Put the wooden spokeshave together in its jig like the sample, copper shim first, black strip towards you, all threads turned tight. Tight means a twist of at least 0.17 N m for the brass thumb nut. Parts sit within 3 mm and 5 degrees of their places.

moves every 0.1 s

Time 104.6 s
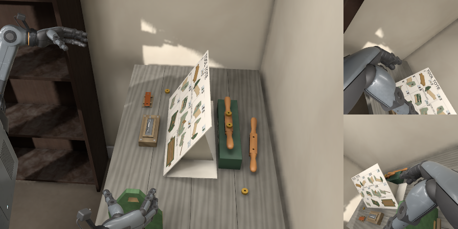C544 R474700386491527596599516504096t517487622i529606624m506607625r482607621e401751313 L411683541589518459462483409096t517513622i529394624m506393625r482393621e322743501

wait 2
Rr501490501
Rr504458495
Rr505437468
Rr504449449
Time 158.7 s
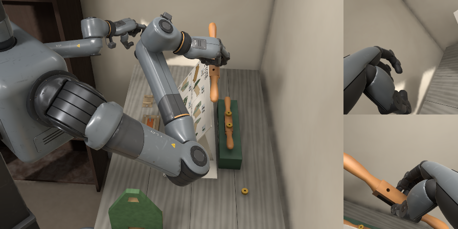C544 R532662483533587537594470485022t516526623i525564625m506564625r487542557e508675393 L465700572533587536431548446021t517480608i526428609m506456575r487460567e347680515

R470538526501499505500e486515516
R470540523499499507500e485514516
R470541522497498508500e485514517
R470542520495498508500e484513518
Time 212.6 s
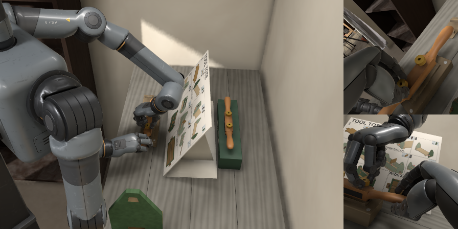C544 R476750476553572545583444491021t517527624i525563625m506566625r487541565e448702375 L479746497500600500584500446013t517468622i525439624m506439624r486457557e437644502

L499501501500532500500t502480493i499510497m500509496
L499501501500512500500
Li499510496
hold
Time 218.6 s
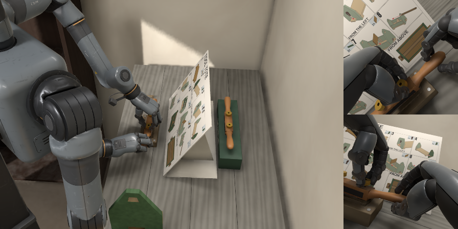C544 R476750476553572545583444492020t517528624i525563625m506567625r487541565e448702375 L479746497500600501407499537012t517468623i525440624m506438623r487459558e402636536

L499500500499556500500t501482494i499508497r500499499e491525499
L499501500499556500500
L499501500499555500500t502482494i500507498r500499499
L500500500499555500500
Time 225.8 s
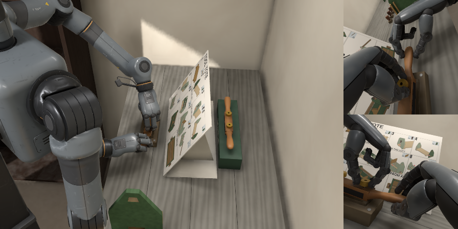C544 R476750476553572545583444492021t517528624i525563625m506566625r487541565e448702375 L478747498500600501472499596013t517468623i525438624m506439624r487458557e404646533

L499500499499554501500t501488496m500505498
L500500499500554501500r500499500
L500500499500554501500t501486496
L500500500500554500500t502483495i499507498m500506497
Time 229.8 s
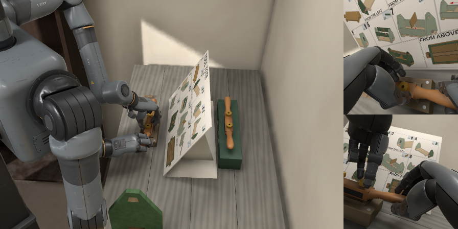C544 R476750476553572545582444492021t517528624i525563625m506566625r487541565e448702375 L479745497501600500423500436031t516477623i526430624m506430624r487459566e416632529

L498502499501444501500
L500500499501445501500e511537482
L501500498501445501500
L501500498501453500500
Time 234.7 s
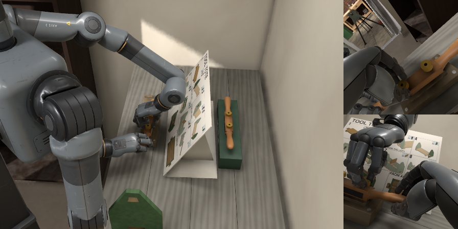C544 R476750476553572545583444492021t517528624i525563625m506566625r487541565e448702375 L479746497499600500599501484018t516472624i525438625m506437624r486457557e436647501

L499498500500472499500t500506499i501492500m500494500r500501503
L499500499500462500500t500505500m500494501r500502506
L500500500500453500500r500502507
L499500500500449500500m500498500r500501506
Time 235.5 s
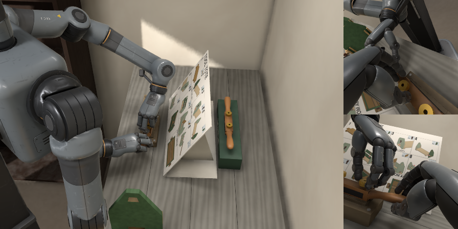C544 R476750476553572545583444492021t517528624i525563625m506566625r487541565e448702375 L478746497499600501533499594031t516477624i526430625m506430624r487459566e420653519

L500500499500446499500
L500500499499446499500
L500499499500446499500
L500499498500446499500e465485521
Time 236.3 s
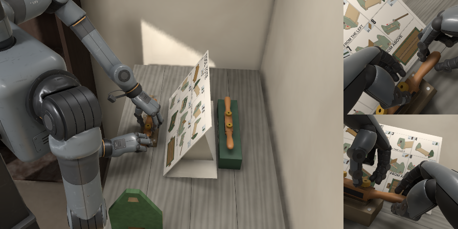C544 R476750476553572545582444492021t517528624i525563625m506566625r487541565e448702375 L479746496500600499405500530031t516477624i526430625m506430624r487460567e402636536

Re500502499 L501499501500447500500e558452470
L499500505502446501500e540477473
L499500505503446500500e515507489
L496502502502446501500e495536502
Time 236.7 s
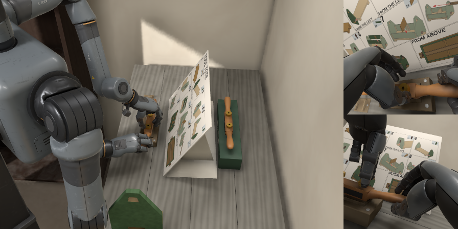C544 R476750475553572545583444491021t517528624i525563625m506566625r487541565e448702375 L480745497501600499411501453031t516477624i526430625m506430624r487460567e418626527

L496502500501446501500e489549503
L497502500501446502500
L500501499501447501500
L501500497501449501500e513531480
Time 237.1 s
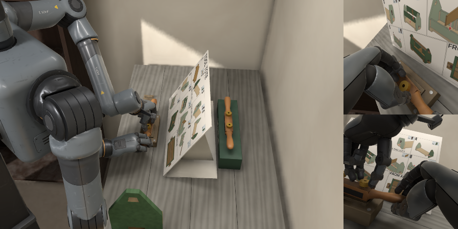C544 R476750476553572545583444492021t517528624i525563625m506566625r487541565e448702375 L479746498500600499472500404031t516477624i526430625m506430624r487460567e417644525

L500500497501466501500
hold
hold
L500501500500502500500t501497500i500502500m500502500
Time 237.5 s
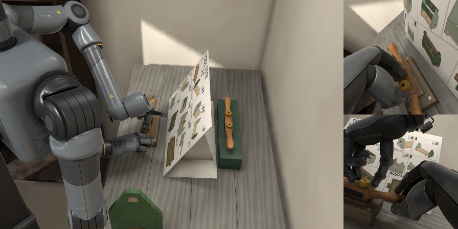C544 R476750476553572545583444492021t517528624i525563625m506566625r487541565e448702375 L479746497499600500492500400031t516477624i526430625m506430624r487460567e419649522

L501502499500504500500t501495500i500505500m500505500
L501502499500506500500t500495500
L501502499500507500500t500496500i500505500m500505500
L500502500500508500500t500496500i500505500m500505500
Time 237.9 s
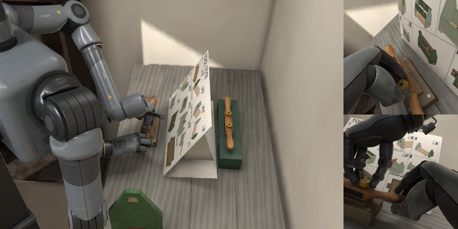C544 R476750476553572545583444492021t517528624i525563625m506566625r487541565e448702375 L479747497499600500483500401020t517472624i525436625m506436625r487460567e419649522

L500501500500510499500t500496500
L500500500500517500500t500499500i500501500m500500499
L500500500499526500500t501488497i500505498m500504498r500500499e494485510
L500500500499538500500t502478492i499510496m500509496r500500497e491476514
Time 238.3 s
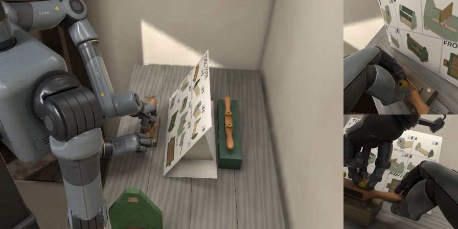C544 R476750476553572545583444492021t517528624i525563625m506566625r487541565e448702375 L480747497500600500453500412014t517469623i525439624m506438624r487459566e417645525

L500500500499549500500t502475490i499512495m500511495
L500499500499555500500t502476491i499512496m500512495r500500497
L500499500499556500500t502478492r500500497e472486520
L500499500498556499500r500500497e475490516
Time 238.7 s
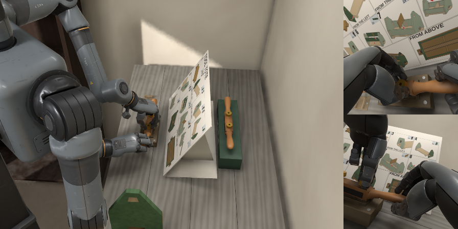C544 R476750476553572545582444492020t517528624i525563625m506566625r487541565e448702375 L480747497500600501404500472012t518468623i525440624m506439624r487459562e409637532

L500499499498556499500t501479492i499510497m500510496r500500497
L500499499499556500500t501481493i499508497m500508497r500500497
L500500499499557500500t501484495i500507498
L499500500499556500500t501486495i500505498m500507497r500499498
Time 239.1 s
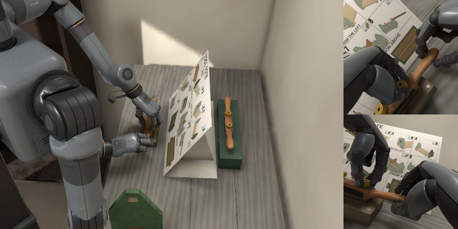C544 R476750476553572545583444492020t517528624i525563625m506567625r487541565e448702375 L479747497500600501414499552012t517468623i525440624m506439624r487459559e401638536

L499500501499556500500t501486496r500499498
L500500500499556500500t501487497m500506498
L501500500499556500500t501487496m500507498r500499499
L501500500499556500500t501485495
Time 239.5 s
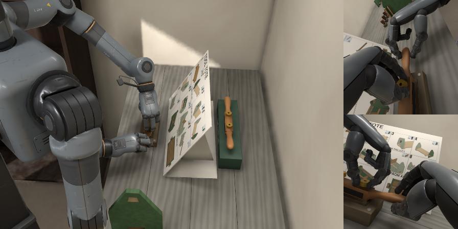C544 R476750476553572545583444492021t517528624i525563625m506566625r487541565e448702375 L478747497500600501480499598013t517469623i525440624m506439624r487458557e406646532

L501500499499556501500r500499499
L501500499500556501500t500486496
L501500499500556500500
L501500499500557500500
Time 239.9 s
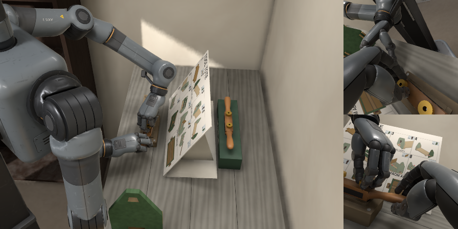C544 R476750476553572545583444492021t517528624i525563625m506566625r487541565e448702375 L478747498501600500558500581013t517469623i525440624m506439624r486457556e423650517

L501500499500557501500
L501500499500556501500
L501500499500556500500e519497473
L501500499500557500500
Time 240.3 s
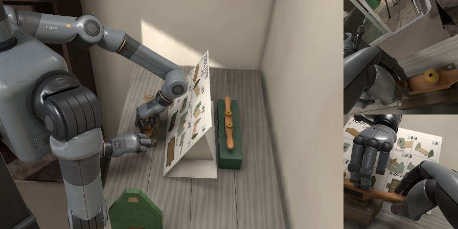C544 R476750476553572545583444491021t517528624i525563625m506566625r487541565e448702375 L479747498500600499599500512013t517469623i525440624m506439624r486457556e434651503

L501500499500553500500e510488491
L501500499501533500500
L500500499501512500500t500487496i500505499m500506497
L500500499500502500500t499490497i500504499m500505498
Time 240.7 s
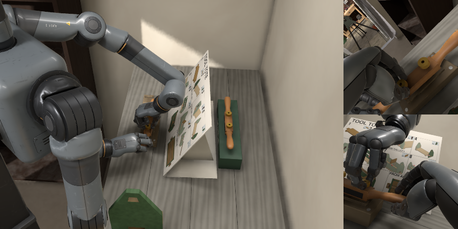C544 R476750476553572545583444492021t517528624i525563625m506566625r487541565e448702375 L479747497500600500596500472013t517469623i525440624m506439624r486457556e436647501

hold
Li500504499
Lt500492498i500503499m500504498
L499500499500499500500t500497500i500501500m500501500
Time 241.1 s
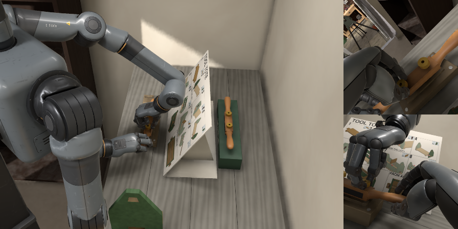C544 R476750476553572545583444492021t517528624i525563625m506566625r487541565e448702375 L479747497500600500596500472014t517469623i525439624m506438624r486457556e436647501

L499499499t500501500i500499500m500499500
L500498499500497500500t500501500i500499500
L500498499500495500500t500501500i500498500m500498500
L500497500500490500500t500502500i500498500m500497500
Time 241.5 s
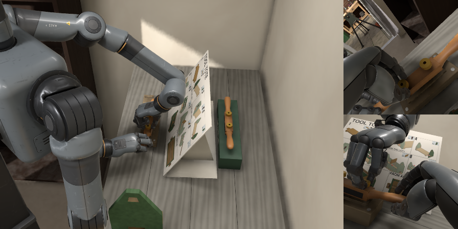C544 R476750476553572545583444492021t517528624i525563625m506566625r487541565e448702375 L479747497500600500598500478018t517471624i525437625m506437624r486457556e436647501

L500497500500483500500t500505500i501494500m500494500r500501502
L500498500500472500500t500506500i501493500m500494500r500501505
L499500500500462500500t500504500m500495500r500503506
L499500500500454500500r500502506
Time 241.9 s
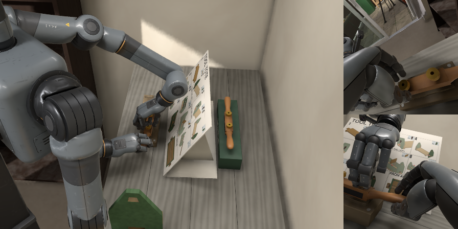C544 R476750476553572545583444492021t517528624i525563625m506566625r487541565e448702375 L479746497500600500597500524030t517477624i526430624m506430624r487460562e433651503

L499500500500448500500r500501505
L499500500500446500500r500500504
L500500500500446499500
L500500500500446499500
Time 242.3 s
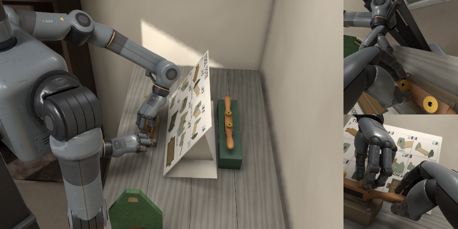C544 R476750476553572545583444492021t517528624i525563625m506566625r487541565e448702375 L479746497500600501551500586031t517477624i526430625m506429625r487460566e423654515

L500499499500446500500
L500499498500446500500
L500499498500446499500
L500500499500446499500
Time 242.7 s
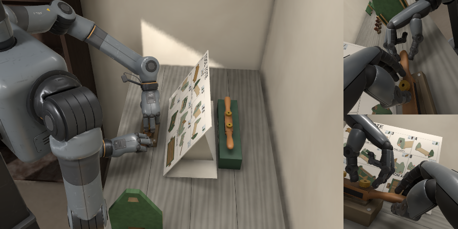C544 R476750476553572545583444492021t517528624i525563625m506566625r487541565e448702375 L479746497499600501473499596031t517477624i526430625m506429625r487460566e406653530

L500500499500446499500e465486521
L499500498500446499500
L500499498501447499500
L501499496500450499500
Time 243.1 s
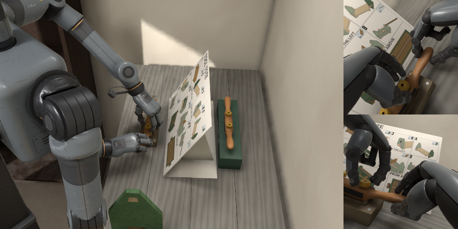C544 R476750476553572545582444492021t517528624i525563625m506566625r487541565e448702375 L479746497499600501413499549031t517477624i526430625m506429625r487460566e397643536

L502499496499451499500e555442482
Re500500501 L501499500500451500500e560449469
Re500500501 L500499505502449500500e547469469
L499500505502448500500e523498484
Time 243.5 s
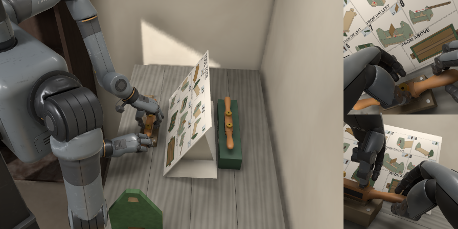C544 R476750476553572545583444491021t517528624i525563625m506566625r487541565e448702375 L480745496501600499403501478031t517477624i526430625m506429625r487460566e418623527

L498501502502447501500e502527498
L497502500502446502500e488547506
L496502500501446502500
L499501500501447501500
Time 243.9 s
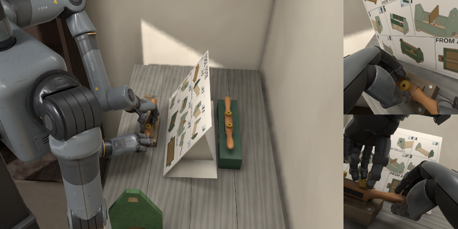C544 R476750476553572545582444492021t517528624i525563625m506566625r487541565e448702375 L479746498500600500448500414031t517477624i526430625m506429625r487460566e417638527

L501500498501447500500e513531481
L500500496501460501500
L500500497500481501500
hold
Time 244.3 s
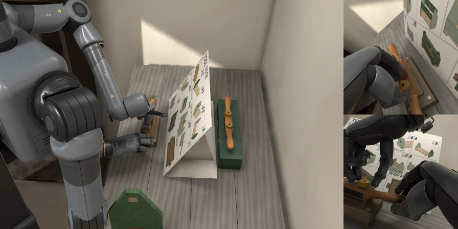C544 R476750476553572545583444492021t517528624i525563625m506566625r487541565e448702375 L479746497499600500492500400031t517477624i526430625m506429625r487460566e420647521

hold
Lt500498500
L501502499500502500500t500494500i500504500m500505500
L501503499500504500500
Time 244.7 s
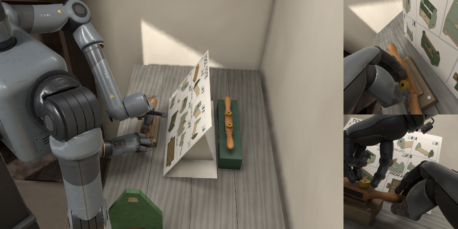C544 R476750476553572545583444492021t517528624i525563625m506566625r487541565e448702375 L479746497499600500490500400025t517474624i525432625m506432625r487460566e421648521

L500503500500506500500t500495500i500504500m500505500
L499502501500507499500t500495500i500505500m500505500
L499501501500508500500m500505500
L500500500500510500500t500499499i500499500m500501500
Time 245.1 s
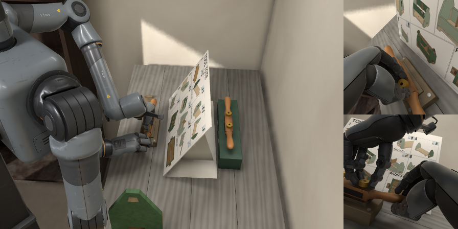C544 R476750476553572545583444492021t517528624i525563625m506566625r487541565e448702375 L479747497499600500479500402016t517470624i525437625m506438625r487460566e420647522

L501500500500517500500t500492498i500502499m500502499r500500499
L500500500500526500500t501486495i500505498m500504497r500500497e495484509
L500500500499538500500t501481494i499508498m500508497
L500500500499549500500t502475490i499511496m500511495r500500497
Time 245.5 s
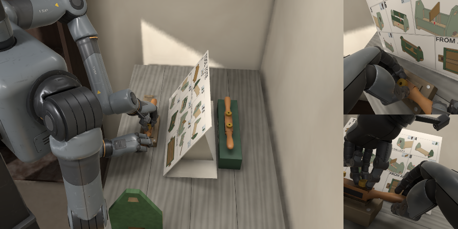C544 R476750476553572545583444491021t517528624i525563625m506566625r487541565e448702375 L479747497499600500438500421013t518467623i525437624m506438624r487460564e417641526

L500499500499555500500t502474490i499512496m500512495r500500497e473485522
L500499500498556499500i499512496m500513494r500500497e465493523
L500499500498556499500t502475490r500500497
L500500499499557499500t502477491i499510497m500512495r500500497
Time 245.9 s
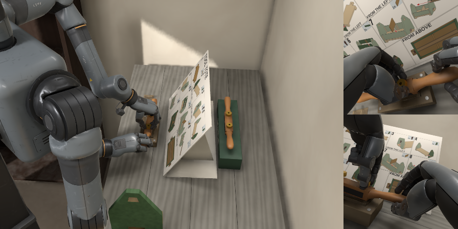C544 R476750476553572545582444492020t517528624i525563625m506566625r487541565e448702375 L479747497500600500400500492012t517467623i525439624m506438624r487460560e406636534

L501499498499557500500t502479492i499509497m500511495
L501499498499556500500t502480493i499507498m500510496r500499498
L500500500499556500500t502482494m500509496
L499500500499557500500t502483494i500506498r500499499e502524494
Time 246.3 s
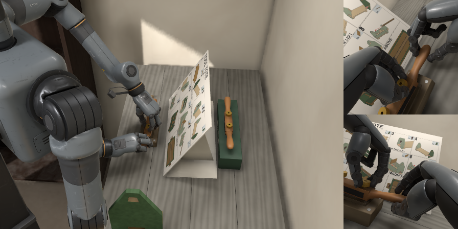C544 R476750476553572545583444492020t517528624i525563625m506567625r487541565e448702375 L478747497500600501427499568012t517467623i525438624m506438624r487459557e400640536

L500500499499556500500t501485495i500506498m500508497r500499499
L501500499499556500500i500505498m500507497r500499499
L501500499499557501500t501485495r500498499
L501500499499556501500t501484495i500506498
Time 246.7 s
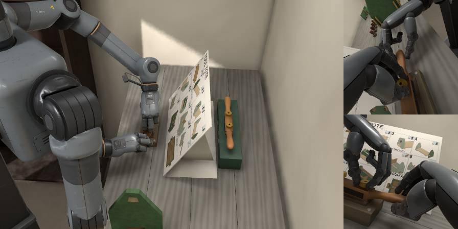C544 R476750476553572545583444492021t517528624i525563625m506566625r487541565e448702375 L478747498500600501500499600013t517467623i525438624m506438624r486457556e411647529

L501500498499556501500t501482494i499507498m500509497
L501500498500557500500t501481494i499508498
L500500498500556500500t501481493m500509496
L500500498500556501500
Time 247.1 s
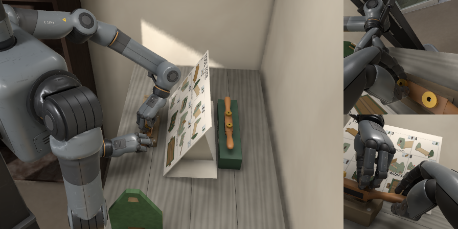C544 R476750476553572545583444492021t517528624i525563625m506566625r487541565e448702375 L478747498501600500574500568012t517467623i525439624m506438624r486457556e427651513

L500500499500557501500t501483494i500506498m500508496
L500500499500557501500t501484495m500508497
L500500499500557501500e512492483
L500500499500552500500t501485495m500508497
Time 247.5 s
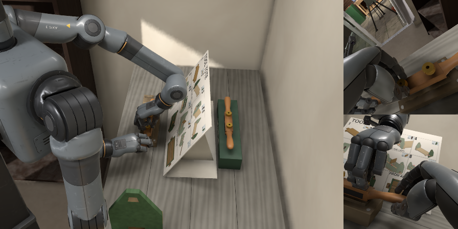C544 R476750476553572545583444491021t517528624i525563625m506566625r487541565e448702375 L479747497500600500600500491013t517467623i525438624m506438624r486457556e435650502

L500500499500533500500
hold
L500500500500502500500
hold
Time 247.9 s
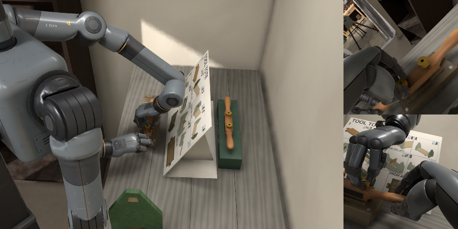C544 R476750476553572545583444492021t517528624i525563625m506566625r487541565e448702375 L479747497500600500596500472013t517467623i525438624m506438624r486457556e436647501

hold
L500499500500499500500t500488497i500505499m500506498
L501499499500498500500t500496499i500502499m500502499
L501498499500497500500t500501500i500499500m500499500
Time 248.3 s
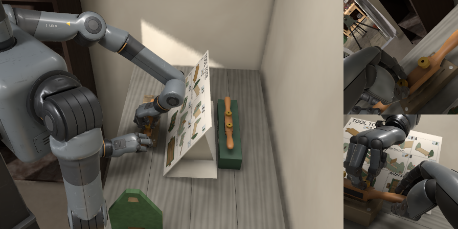C544 R476750476553572545583444492021t517528624i525563625m506566625r487541565e448702375 L479747497500600500596500474014t517468623i525437624m506437624r486457556e436647501

L500495499500495500500t500501500i500499500m500499500
L500492500500490500500t500501500i500498500m500498500
L500489500500483500500t500502500i500498500m500498500
L499490500500472500500t500506500i501494500m500495500r500501502
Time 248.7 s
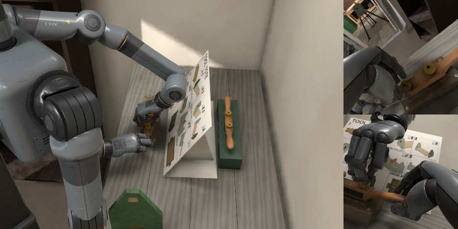C544 R476750476553572545583444492021t517528624i525563625m506566625r487541565e448702375 L479744497500600500600500493019t517470624i525435624m506435625r486457556e436646502

L500492500500462500500t500507500m500495500r500501505
L499495500500452500500m500496500r500501505
L499497500500446500500r500501505
L499499502500444500500m500499500r500501505
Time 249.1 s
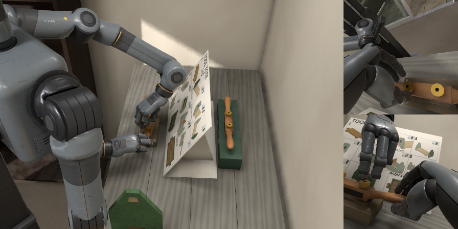C544 R476750476553572545583444492021t517528624i525563625m506566625r487541565e448702375 L479742497500600501579500561030t517476623i526430624m506430625r487459562e429649510

L500500504500444500500r500501504
L500500507500443500500i500499500r500501503
L500499508500443499500
L501499509500443499500
